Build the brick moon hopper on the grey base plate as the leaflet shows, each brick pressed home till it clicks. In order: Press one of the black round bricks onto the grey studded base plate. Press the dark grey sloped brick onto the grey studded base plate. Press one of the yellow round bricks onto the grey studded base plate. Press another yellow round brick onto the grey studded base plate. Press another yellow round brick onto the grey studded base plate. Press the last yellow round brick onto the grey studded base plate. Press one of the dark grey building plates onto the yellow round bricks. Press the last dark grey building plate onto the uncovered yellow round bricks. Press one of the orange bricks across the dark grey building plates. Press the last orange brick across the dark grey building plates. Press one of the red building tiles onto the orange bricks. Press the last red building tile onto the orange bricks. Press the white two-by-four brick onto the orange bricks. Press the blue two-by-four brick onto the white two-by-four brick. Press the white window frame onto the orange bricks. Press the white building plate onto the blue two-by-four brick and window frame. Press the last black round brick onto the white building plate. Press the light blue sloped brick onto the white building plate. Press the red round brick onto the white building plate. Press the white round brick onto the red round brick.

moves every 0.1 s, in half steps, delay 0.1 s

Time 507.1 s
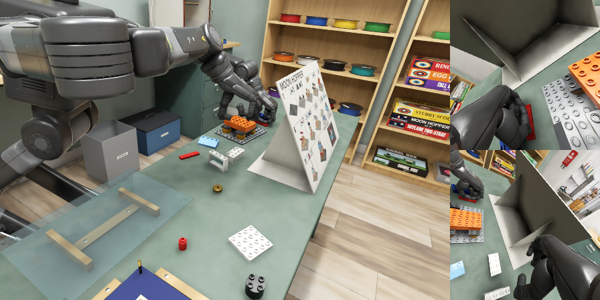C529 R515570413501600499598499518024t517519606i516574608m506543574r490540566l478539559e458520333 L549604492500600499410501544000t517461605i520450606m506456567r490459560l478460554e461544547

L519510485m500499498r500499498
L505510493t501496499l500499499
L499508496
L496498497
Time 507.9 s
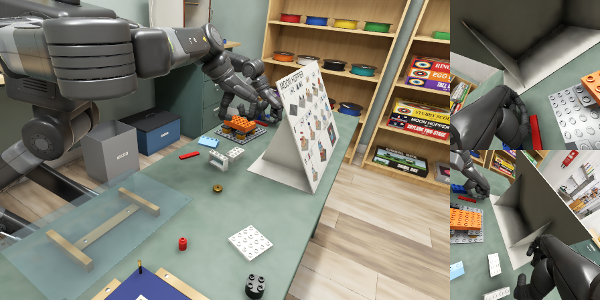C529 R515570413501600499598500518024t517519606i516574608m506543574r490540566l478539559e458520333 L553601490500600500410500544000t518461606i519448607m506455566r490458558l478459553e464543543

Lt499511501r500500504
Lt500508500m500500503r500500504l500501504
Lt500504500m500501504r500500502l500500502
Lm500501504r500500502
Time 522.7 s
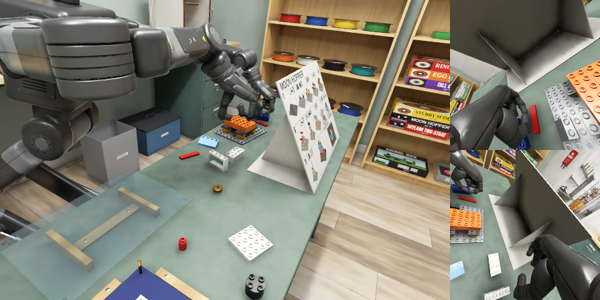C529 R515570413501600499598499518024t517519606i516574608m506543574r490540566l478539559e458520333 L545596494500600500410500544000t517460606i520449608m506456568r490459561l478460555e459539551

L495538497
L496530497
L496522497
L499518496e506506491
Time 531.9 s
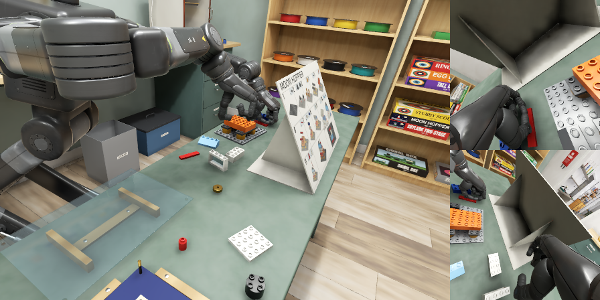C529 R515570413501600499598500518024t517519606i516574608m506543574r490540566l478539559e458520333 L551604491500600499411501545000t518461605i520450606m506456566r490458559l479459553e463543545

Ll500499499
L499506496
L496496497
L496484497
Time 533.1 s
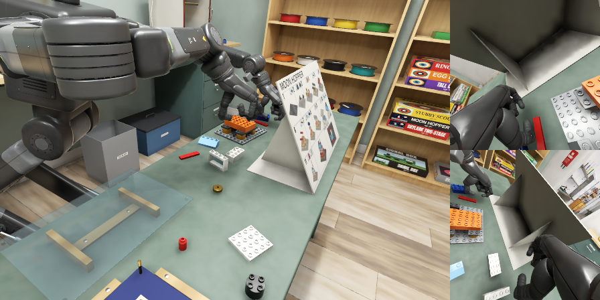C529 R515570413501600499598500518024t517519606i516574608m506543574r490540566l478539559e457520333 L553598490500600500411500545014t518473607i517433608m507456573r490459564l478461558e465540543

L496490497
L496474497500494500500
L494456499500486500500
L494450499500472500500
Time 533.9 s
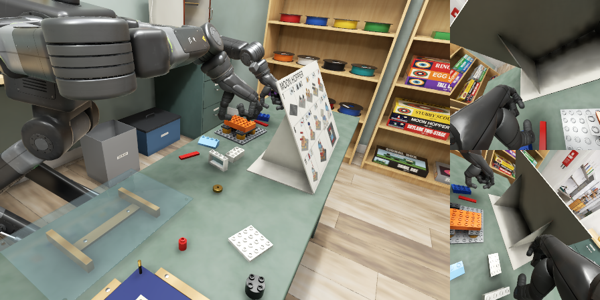C529 R515570413501600499598499518024t517519606i516574608m506543574r490540566l478539559e457520333 L553587491500600500401500513014t518474607i517432608m507457574r490460566l478461559e465534543

L495500497500432500500
L495498497500432500500
L495500497500432500500
L496502497500432500500
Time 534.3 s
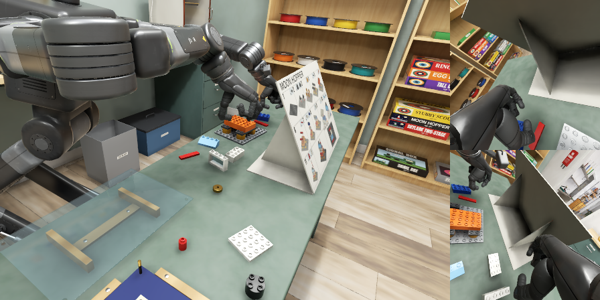C529 R515570413501600499598500518024t517519606i516574608m506543574r490540566l478539559e457520333 L552587491500600500406500467014t518474607i517432608m507457574r490460566l478461559e469533537

L495502497502436500500e528502442
L495502497502444500500
L496502497502458500500
L496508497500476500500
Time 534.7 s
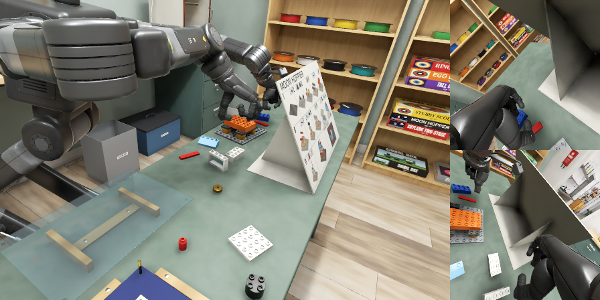C529 R515570413501600499598500518024t517519606i516574608m506543574r490540566l478539559e458520333 L552587490500600500428500431014t518474607i517432608m507457574r490460566l478461559e474533527

L496516499500490500500
L496520499500496500500
L498518500
L496512497
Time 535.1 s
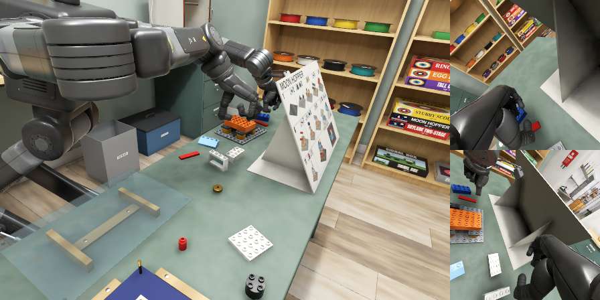C529 R515570413501600499598499518024t517519606i516574608m506543574r490540566l478539559e458520333 L552590490500600500434500425014t518474607i517432608m507457574r490460566l478461559e475534524

hold
L496500497
hold
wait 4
L496492499t500495500i501505500
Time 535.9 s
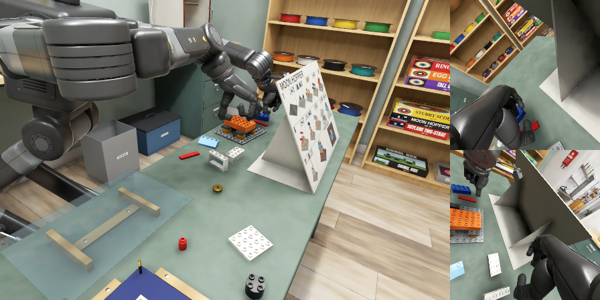C529 R515570413501600499598500518024t517519606i516574608m506543574r490540566l478539559e458520333 L552591490500600500433500425014t518474607i517432608m507457574r490460566l478461559e475535524

L496484499500502500500
L496466499500510500500i501505500
L492452498500520500500i500505500
L489454502500536500500i500505500e484476538
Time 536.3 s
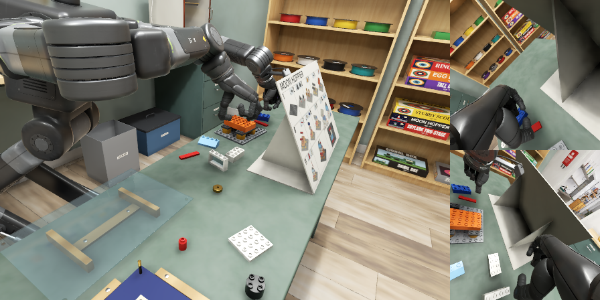C529 R515570413501600499598500518024t517519606i516574608m506543574r490540566l478539559e458520333 L552587490500600500430500428007t518469607i518438608m507457574r490460566l478461559e475533525

L487468504500552500500t500498500i501505500
L485486505500562500500t500497500i501505500
L485496505500566500500t500496500i501505500
L485500505500568500500t500496499i500505499
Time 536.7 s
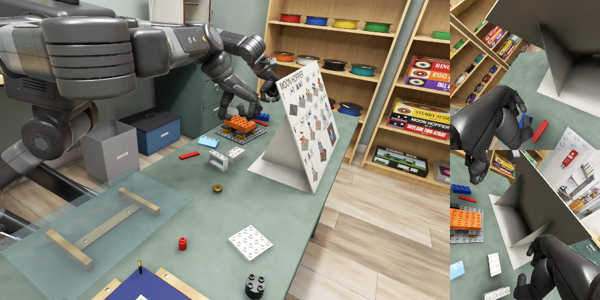C529 R515570413501600499598499518024t517519606i516574608m506543574r490540566l478539559e458520333 L550581491500600500409500458001t518466607i519444608m507457574r490460566l478461559e470529535

L485500505500568500500t500497499i500504499e468506551
L483500505498568500500t500497500e468506547
L483500505498566500500t500497500e472508537
L485500505500566500500t500496500i500501500
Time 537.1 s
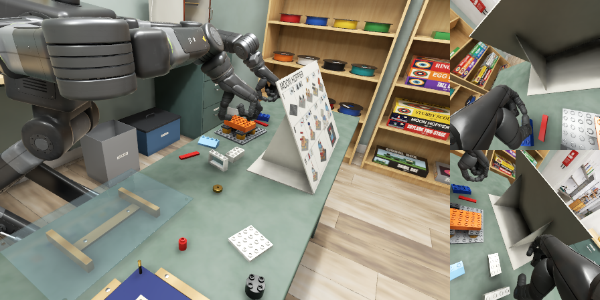C529 R515570413501600499598500518024t517519606i516574608m506543574r490540566l478539559e458520333 L547581493500600500400500504000t518462607i519448608m507457574r490460566l478461559e464530546

L485502503500560500500t500495499
L487514504500548500500t500499499
L492528500500534500500t500498498i500503498m500500498r500500498l501499499
L494548501500518500500m500500497r500500497l501499498
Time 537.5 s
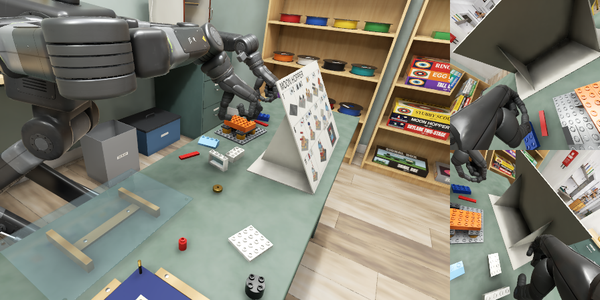C529 R515570413501600499598499518024t517519606i516574608m506543574r490540566l478539559e457520333 L545582494500600500409500541000t517460607i519448608m507457574r490460566l478461559e459532551

L495558497m500500497r500500497l501500497
L494550499m500500497r500500497l500500498
L496532497i500502499m500500497r500499498l500499498
Lr500499498
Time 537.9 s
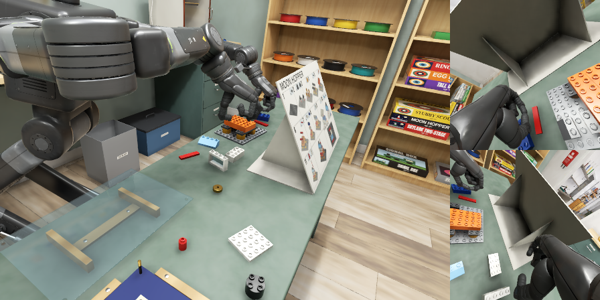C529 R515570413501600499598500518024t517519606i516574608m506543574r490540566l478539559e457520333 L545592494500600500411500545000t517460606i519449607m507457570r490460562l479461556e459537551

hold
hold
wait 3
L496516497
L496530499e505512493
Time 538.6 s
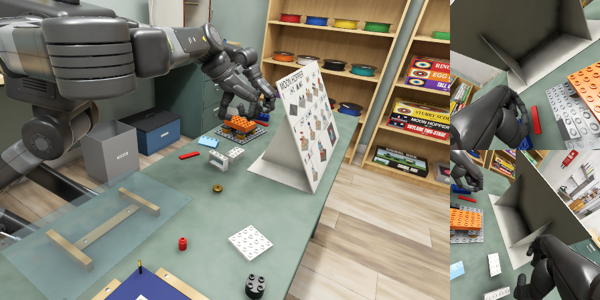C529 R515570413501600499598500518024t517519606i516574608m506543574r490540566l478539559e457520333 L545593494500600500411500545000t517460606i519449607m507457569r490459561l479460555e459537551

L496542499
L498540500t500499499
L496538497
L495530497
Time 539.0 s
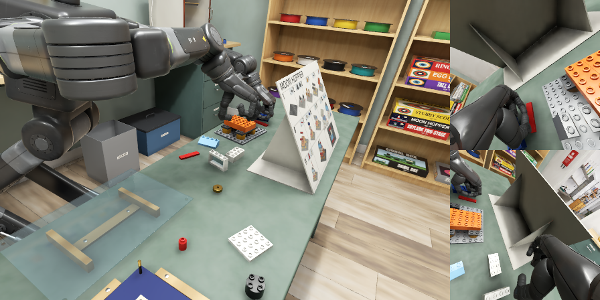C529 R515570413501600499598500518024t517519606i516574608m506543574r490540566l478539559e458520333 L545601494500600500411500545000t517460606i519449607m507457569r490459561l479460555e459540550

L495522497
L497518495
L503512495i500501500
L510512490t501496499i501502500m500499499r500499499l500500499
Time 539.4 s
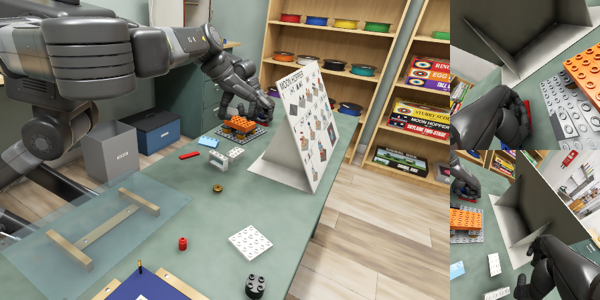C529 R515570413501600499598499518024t517519606i516574608m506543574r490540566l478539559e458520333 L545604494500600500411501545000t517461605i520450606m507457568r490459561l479460555e459542550

L523512484m500499498r500499498l500500498
L533512480i500502500m500500497
L530512481m500500498r499499498l500499498
L519510487m500500498
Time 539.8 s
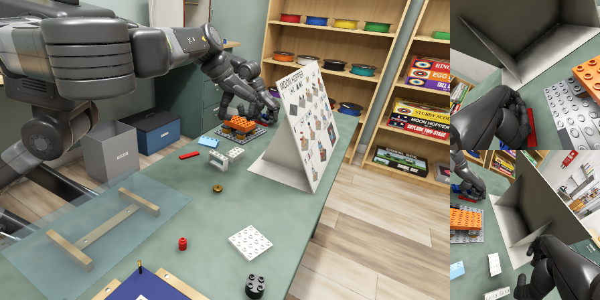C529 R515570413501600499598499518024t517519606i516574608m506543574r490540566l478539559e458520333 L551604491500600499411501545000t518461605i520450606m507456566r490458559l478460553e463543545

L507510493
Lr500500499
L495498497
L495486497
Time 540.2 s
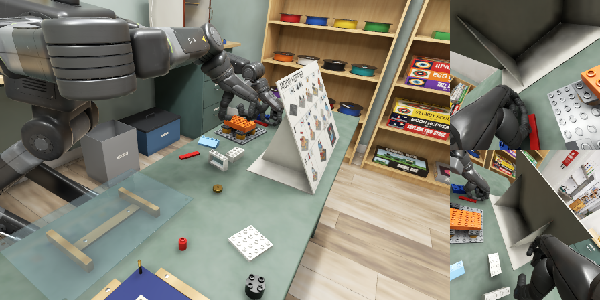C529 R515570413501600499598500518024t517519606i516574608m506543574r490540566l478539559e458520333 L553604491500600500411500545000t517461605i519450607m507456565r490458558l478459552e465543542

L495468497t501500500i500498500m500500502r500501502l501501501
L496458497t500507501i499489501r500502503l501502503e502480498
L494468499t500512501i498484500m499500506r500502507l501502506
Lt499512500i498486500m499500506
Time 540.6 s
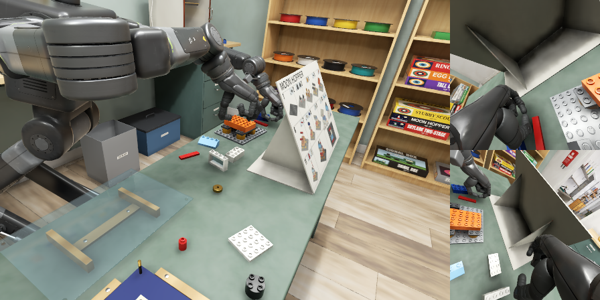C529 R515570413501600499598499518024t517519606i516574608m506543574r490540566l478539559e458520333 L553599490500600500411500545000t518464606i519443608m507456566r490459560l479460554e465540543

Lt500507500m500500506r500500504
Lt500503500m500500504r500500502l500500502
hold
L496496497
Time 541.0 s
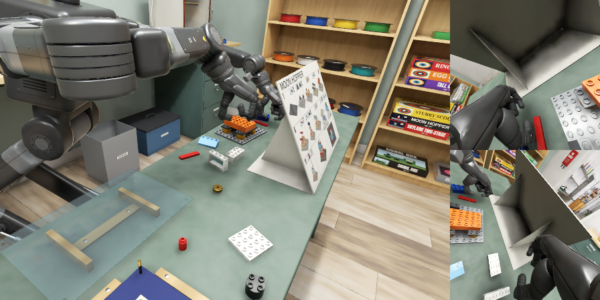C529 R515570413501600499598500518024t517519606i516574608m506543574r490540566l478539559e458520333 L553598491500600500411500545014t517473607i517432607m506456574r490460565l479461559e465539543

L496490497
L496474497500494500500
L496456497500486500500
L496450497500472500500
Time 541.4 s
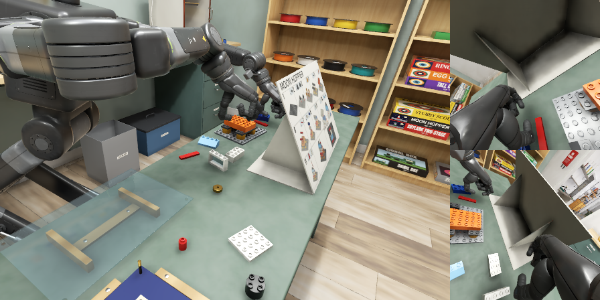C529 R515570413501600499598500518024t517519606i516574608m506543574r490540566l478539559e457520333 L553595491500600500410500543014t518474607i517432607m506456574r490460566l479461559e465538543

L495460497500456498500
L495478497502444500500
L495492497502438500500
L496498497500434500500e520494469
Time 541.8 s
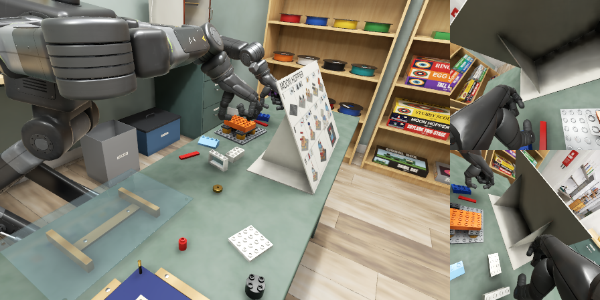C529 R515570413501600499598499518024t517519606i516574608m506543574r490540566l478539559e457520333 L553587491500600500401500513014t517474607i517432607m506456574r490460566l479461559e465534543

L495500497500432500500
L495500497500432500500
L495500497500432500500
L496500497500432500500
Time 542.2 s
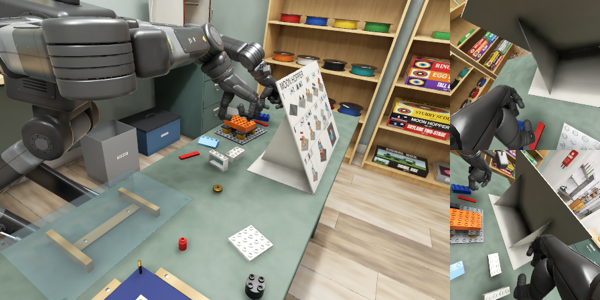C529 R515570413501600499598500518024t517519606i516574608m506543574r490540566l478539559e457520333 L552587491500600500406500466014t517474607i517432607m506456574r490460566l479461559e469532537

L496502497502436500500e526502442
L496502499502444500500
L496502499500460500500
L495508497500474500500
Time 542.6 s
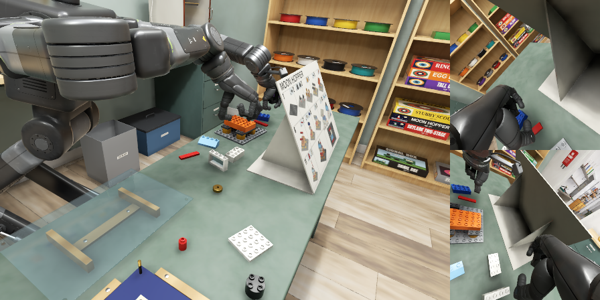C529 R515570413501600499598499518024t517519606i516574608m506543574r490540566l478539559e458520333 L552587491500600500427500431014t517474607i517432607m506456574r490460566l479461559e474532527

L496518497
L496520497
L496518499
L496510499500500500500
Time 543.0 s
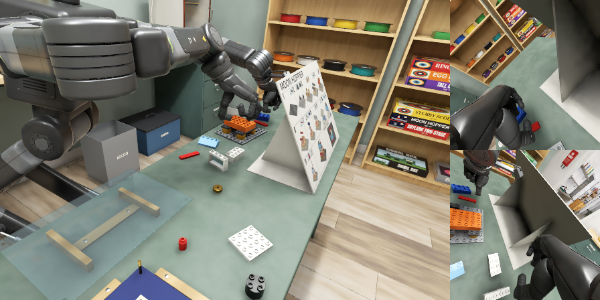C529 R515570413501600499598500518024t517519606i516574608m506543574r490540566l478539559e458520333 L552590490500600500433500426014t517474607i517432607m506456574r490460566l479461559e475534524

hold
hold
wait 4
L496494497t500495500i501505500
L496484497500502500500
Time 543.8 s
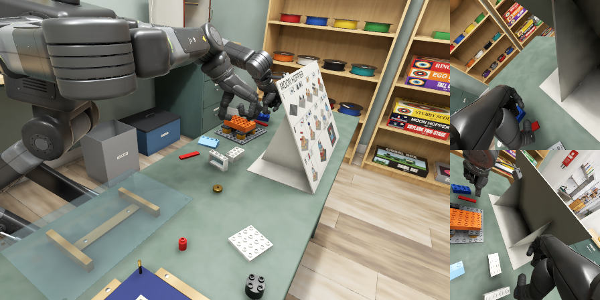C529 R515570413501600499598500518024t517519606i516574608m506543574r490540566l478539559e458520333 L552591491500600500433500426014t517473607i517432607m506456574r490460566l479461559e475534524

L494464499500510500500i500505500
L494450501500520500500i500505500
L489454502500536500500t500499500i500505500e486478538
L487468504500550500500t500498500i501505500e478484551
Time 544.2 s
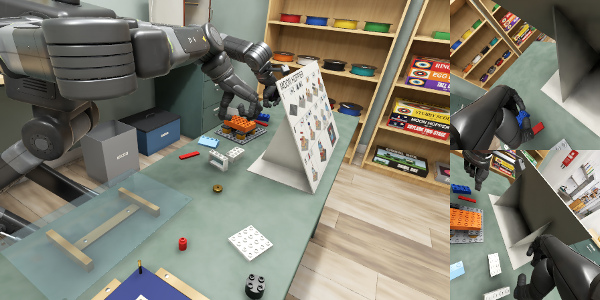C529 R515570413501600499598500518024t517519606i516574608m506543574r490540566l478539559e458520333 L552584491500600500426500432006t518468607i518439608m506456574r490460566l479461559e474532527

L485486505500562500500t500497500i501505500e472496558
L485494505500566500500t500497500i501505500e468504559
L483502503500568500500t500497500i500505500e469508555
L483502503500568500500t500497500i500505500
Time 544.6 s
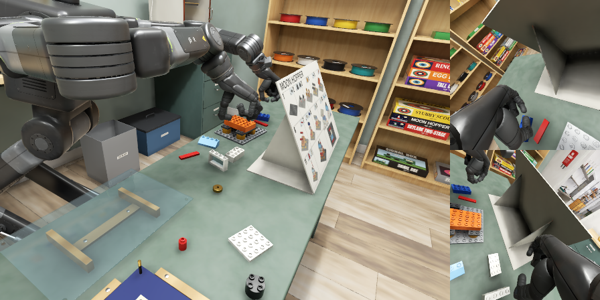C529 R515570413501600499598500518024t517519606i516574608m506543574r490540566l478539559e458520333 L549581492500600500405500469000t518465607i519445608m506456574r490460566l479461559e469529538

L483498505500568500500t500497500
L483500505500566500500t500497500
L485500503498564500500t500496500
L485504503498560500500t500495499
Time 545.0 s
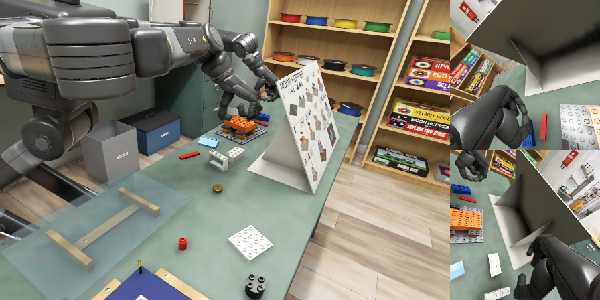C529 R515570413501600499598499518024t517519606i516574608m506543574r490540566l478539559e458520333 L546581493500600500401500515000t518462607i519448608m506456574r490460566l479461559e462530548

L487514504500548500500t500499499
L489528502500534500500t501498498i501503498m500500499r500500499l500500499
L494546501500518500500m500500497r500500497l500500498e500522498
L496558497l501500497e504524493
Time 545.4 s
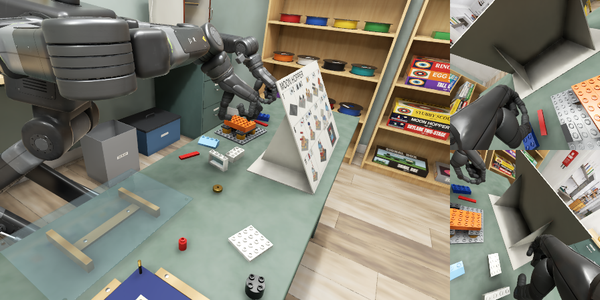C529 R515570413501600499598499518024t517519606i516574608m506543574r490540566l478539559e458520333 L545585494500600500410500544000t518460606i519449608m506456573r490460565l478461559e459533551

L496550497t500498499m500500497r500500497
L496532497m500500497r500499498l501499498
Lr500499498
L495506497l500499499
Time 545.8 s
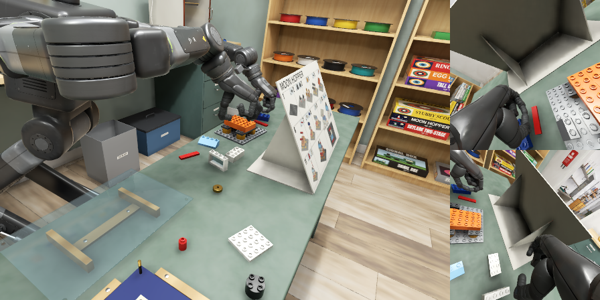C529 R515570413501600499598499518024t517519606i516574608m506543574r490540566l478539559e457520333 L545593494500600500411500545000t518460606i520449608m506456569r490460562l479460556e459536551

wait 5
Li500502499
hold
hold
L498512500
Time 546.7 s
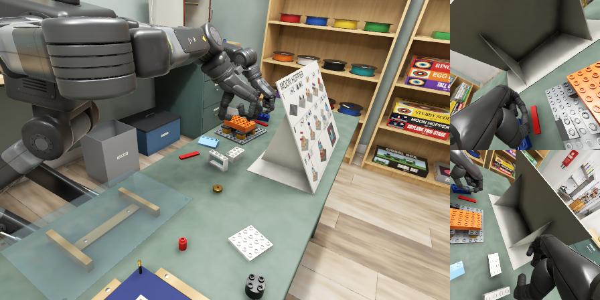C529 R515570413501600499598500518024t517519606i516574608m506543574r490540566l478539559e457520333 L545593494500600500411500545000t518460606i519449608m506456569r490459561l479460555e459536551

L498526500
L498540500500502500500t500499499
L496542497
L496538497
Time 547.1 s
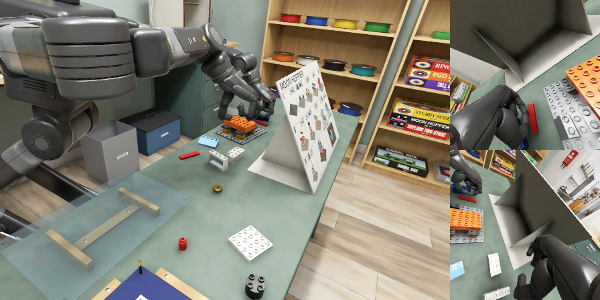C529 R515570413501600499598500518024t517519606i516574608m506543574r490540566l478539559e457520333 L545599494500600500411500545000t518461606i519449608m506456569r490459561l479460555e459538550

L495528497
L495522497t500498499
L497518495
L503512495
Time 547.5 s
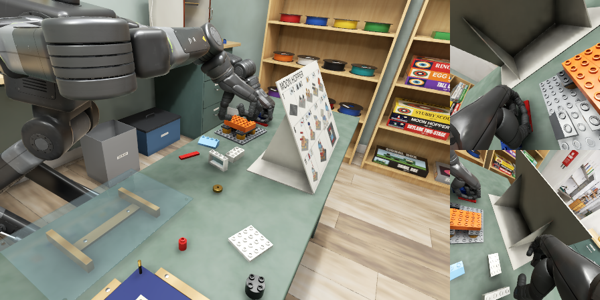C529 R515570413501600499598499518024t517519606i516574608m506543574r490540566l478539559e457520333 L545604494500600499411500545000t518461606i520450607m506456569r490459561l479460555e459541550

L510510492t500497499
L523510484t500496498i500502499m500500498r500499498l500500499
L534510480i500503499m500500497l500500498
L530510481r500499498
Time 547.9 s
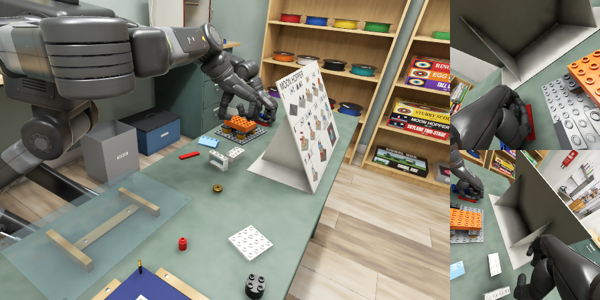C529 R515570413501600499598499518024t517519606i516574608m506543574r490540566l478539559e458520333 L549604492500600499411501546000t517461605i520450606m506456567r490459560l479460555e461542547

L519508487m500499498r500499498l500499498
L505508493t501496499
L499506496
L495496497e505496493
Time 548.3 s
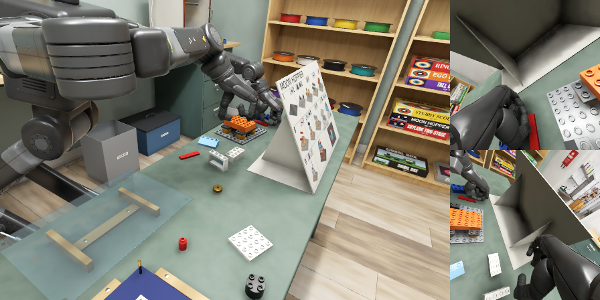C529 R515570413501600499598500518024t517519606i516574608m506543574r490540566l478539559e458520333 L553604491500600499411500545000t517461605i520450606m506455565r490458558l478459552e465543542

L495484497
L496466497t501500500i500498500m500501502r500501501l501501501
L496458497t500507502i499489501m500499504r500502503l500501502
L494468499t500510499i498484500m500500505r500503505l500501504
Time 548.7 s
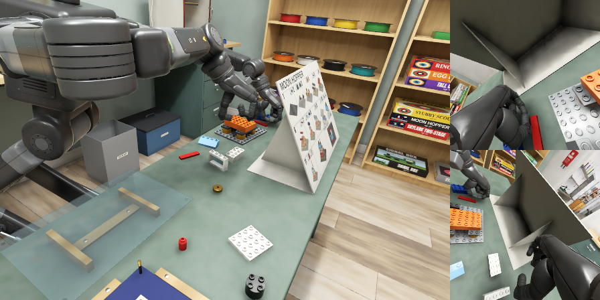C529 R515570413501600499598500518024t517519606i516574608m506543574r490540566l478539559e458520333 L553600490500600500411500546000t518461606i519449607m506456566r490458558l478459553e465540543

Lt499511501i498486501r500501507l500501503
L496498497m500500503
Lm500501504l500500502
Lt500502500i500499500m500501504
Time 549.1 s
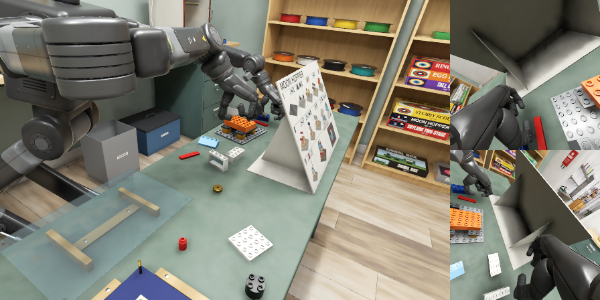C529 R515570413501600499598499518024t517519606i516574608m506543574r490540566l478539559e457520333 L553598490500600500411500545013t517473607i517433608m506455571r490460565l478460556e465539543

L496496497
L496490497l501500501
L496474497500494498500l501501502
L494458499500486500500l500500501
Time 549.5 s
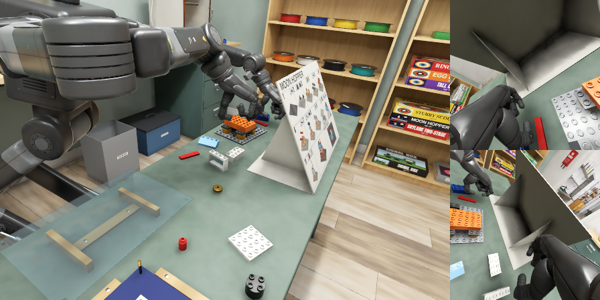C529 R515570413501600499598500518024t517519606i516574608m506543574r490540566l478539559e457520333 L553596490500600499411500545014t517474607i517432608m506456574r490460566l479460558e465538543

L494452499500472500500l500500501
L495460497502456500500
L496476497502444500500e513480484
L497490495500436500500e517486477
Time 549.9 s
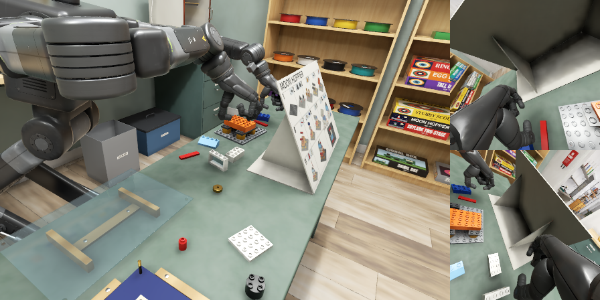C529 R515570413501600499598499518024t517519606i516574608m506543574r490540566l478539559e457520333 L553588491500600500403500523014t517474607i517432608m506456574r490460566l479460559e465534544

L495498497500434500500
L495500497500432500500
L495500497500432500500
L495502497502432500500
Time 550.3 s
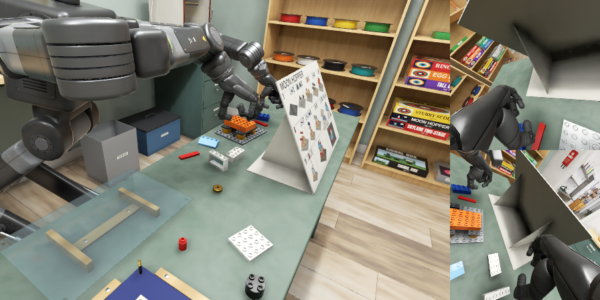C529 R515570413501600499598499518024t517519606i516574608m506543574r490540566l478539559e458520333 L552587491500600500403500478014t517474607i517432608m506456574r490460566l479460559e468531539

L495502497502434500500e527502444
L496502497500436500500
L496500499500444500500
L494504499500458500500
